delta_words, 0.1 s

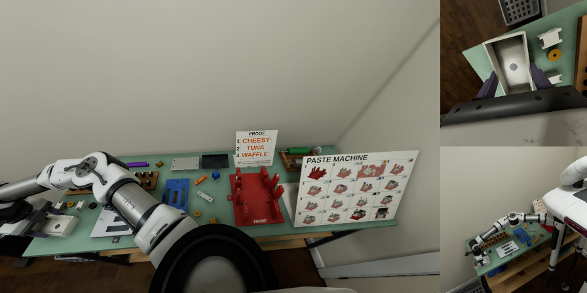R -649 618 166, 0 100 1, 5 -1 100, 65. Base. Camera 651, 0 73 68, 100 0 0

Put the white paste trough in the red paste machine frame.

R right 1 up 5 close 9 B500500500
